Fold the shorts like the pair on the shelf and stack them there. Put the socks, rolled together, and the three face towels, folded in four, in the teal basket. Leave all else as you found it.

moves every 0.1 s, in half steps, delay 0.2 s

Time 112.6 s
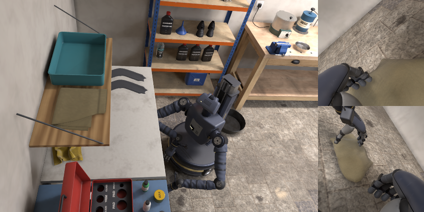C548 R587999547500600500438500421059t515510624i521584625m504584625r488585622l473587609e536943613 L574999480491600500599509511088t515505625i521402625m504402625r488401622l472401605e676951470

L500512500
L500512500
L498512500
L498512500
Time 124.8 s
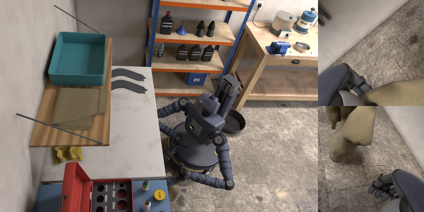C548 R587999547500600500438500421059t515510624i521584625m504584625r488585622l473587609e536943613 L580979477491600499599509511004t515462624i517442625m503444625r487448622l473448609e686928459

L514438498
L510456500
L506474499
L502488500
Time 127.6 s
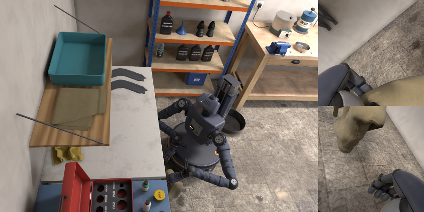C548 R587998547501600500439500421060t515510624i521584625m504584625r488585622l473587609e553965629 L583965476491600499599509511004t515462624i517442625m503444625r487448622l473448609e689922458

Re570546528
Re576542525
Re579538522
Re583534520
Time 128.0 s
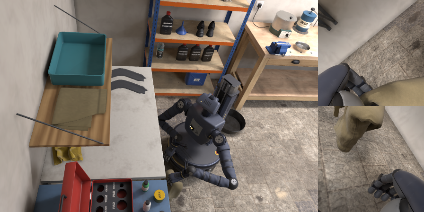C548 R587999547501600500439500421060t515510624i521584625m504584625r488585622l473587609e567975636 L583965476491600499599509511004t515462624i517442625m503444625r487448622l473448609e689923458

Re563524513
hold
hold
hold
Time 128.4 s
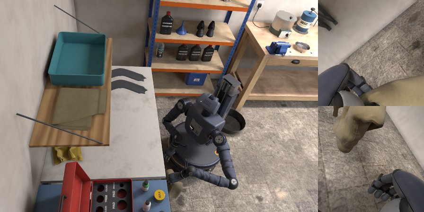C548 R587999547501600500439500421060t515510624i521584625m504584625r488585622l473587609e580980639 L583966476491600499599509511004t515462624i517442625m503444625r487448622l473448609e689923458

hold
hold
hold
hold
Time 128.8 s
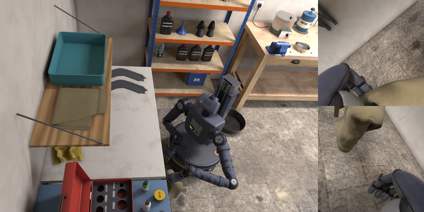C548 R587999547500600500439500421060t515510624i521584625m504584625r488585622l473587609e580980639 L583965476491600499599509511004t515462624i517442625m503444625r487448622l473448609e689923458

hold
hold
hold
hold
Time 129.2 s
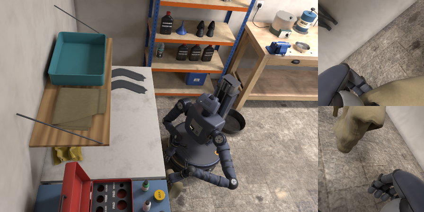C548 R587999547500600500439500421060t515510624i521584625m504584625r488585622l473587609e580980639 L583965476491600499599509511004t515462624i517442625m503444625r487448622l473448609e689923458

hold
hold
hold
hold
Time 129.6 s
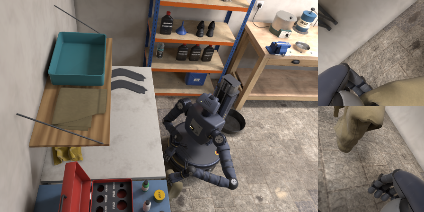C548 R587999547500600500439500421060t515510624i521584625m504584625r488585622l473587609e580980639 L583965476491600499599509511004t515462624i517442625m503444625r487448622l473448609e689923458

hold
hold
hold
hold
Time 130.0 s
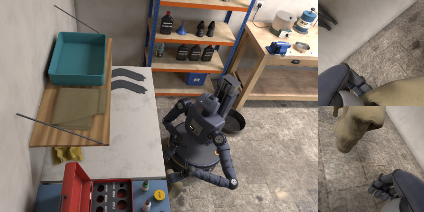C548 R587999547500600500439500421060t515510624i521584625m504584625r488585622l473587609e580980639 L583965476491600499599509511004t515462624i517442625m503444625r487448622l473448609e689923458

hold
hold
hold
hold
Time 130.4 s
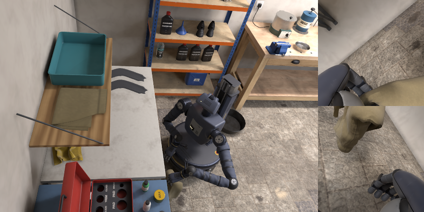C548 R587999547500600500439500421060t515510624i521584625m504584625r488585622l473587609e580980639 L583965476491600499599509511004t515462624i517442625m503444625r487448622l473448609e689923458

hold
hold
hold
hold
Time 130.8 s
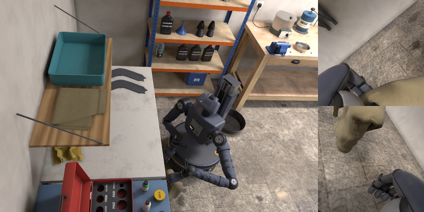C548 R587999547500600500439500421060t515510624i521584625m504584625r488585622l473587609e580980639 L583965476491600499599509511004t515462624i517442625m503444625r487448622l473448609e689923458

hold
hold
hold
hold
hold
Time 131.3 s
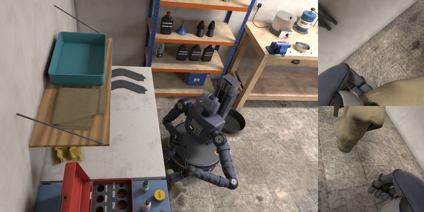C548 R587999547500600500439500421060t515510624i521584625m504584625r488585622l473587609e580980639 L583965476491600499599509511004t515462624i517442625m503444625r487448622l473448609e689923458

hold
hold
hold
hold
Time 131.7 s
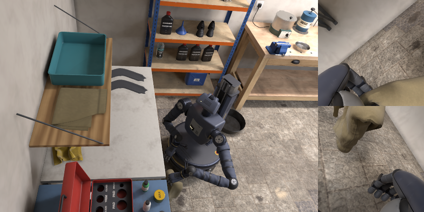C548 R587999547500600500439500421060t515510624i521584625m504584625r488585622l473587609e580980639 L583965476491600499599509511004t515462624i517442625m503444625r487448622l473448609e689923458

hold
R500496500 L500494500e500490498
R500490500e502490500 L500488500e500484498
R500482500e502482500 L500480500e500480500
R500476500e502476502 L500474500e500476500
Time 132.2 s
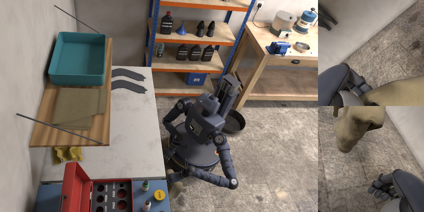C548 R587998547500600500439500421060t515510624i521584625m504584625r488585622l473587609e580979638 L583964476491600499599509511004t515462624i517442625m503444625r487448622l473448609e689921458

R500470500e500470500 L500468500e500470500
R500464500e500464500 L500462500e500464500
R500458500e500460500 L500456500e500460500
R500454500e500458498 L500450500e500456500
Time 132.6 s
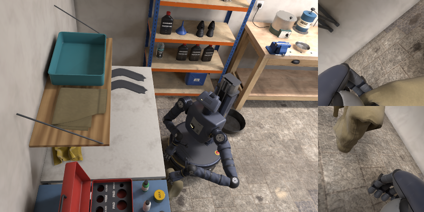C548 R587991547500600500439500421060t515510624i521584625m504584625r488585622l473587609e580973638 L583958476491600499599509511004t515462624i517442625m503444625r487448622l473448609e689915458

R500448500e499458494 L500446502e500454498
R500450500e499458496 L500448500e500454498
R500458500e500458500 L500456500e500458500
R500458500e500458500 L500458500e500458500
